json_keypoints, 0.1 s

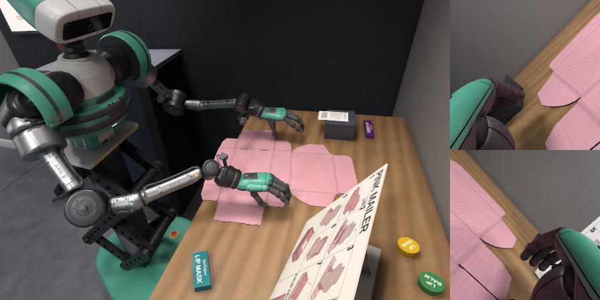R 648 -46 30, 49 1 -87, 84 27 47, 54, tips 15 14 124, 21 83 126, 4 83 125, -12 83 122, -28 86 110. L 631 329 39, 47 11 -87, -88 7 -47, 96, tips 13 11 122, 21 -104 125, 4 -106 125, -13 -107 122, -28 -104 102. Base. Camera 759 -653 649, -32 76 -57, 94 32 -9
{"right": {"points": [589.7, -47.3, 135.0, 617.3, -56.6, 12.8, 679.5, -36.3, 47.9], "thumb": [15.0, 13.9, 124.1], "index": [21.2, 83.2, 125.7], "middle": [3.7, 83.0, 125.2], "ring": [-12.4, 83.2, 121.9], "little": [-27.6, 85.7, 109.6]}, "left": {"points": [574.6, 315.8, 143.7, 580.2, 333.2, 11.7, 682.4, 324.6, 65.8], "thumb": [13.3, 11.0, 122.4], "index": [20.9, -104.4, 124.7], "middle": [3.7, -106.4, 125.0], "ring": [-12.7, -106.8, 122.1], "little": [-28.2, -104.3, 102.3]}, "base": [0.0, 0.0, 0.000]}

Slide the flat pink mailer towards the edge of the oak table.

{"right": {"points": [558.6, -60.0, 130.9, 581.0, -71.2, 6.1, 652.4, -48.0, 45.8], "thumb": [16.0, 2.9, 124.1], "index": [21.2, 82.9, 125.7], "middle": [3.7, 82.6, 125.2]}, "left": {"points": [561.4, 303.6, 138.4, 566.9, 320.2, 6.3, 669.2, 312.3, 60.5], "thumb": [20.3, 16.0, 120.4], "index": [21.0, -105.7, 123.7], "middle": [3.8, -106.3, 124.9], "little": [-28.2, -104.4, 102.4]}, "base": [-0.1, 0.0, 0.000]}
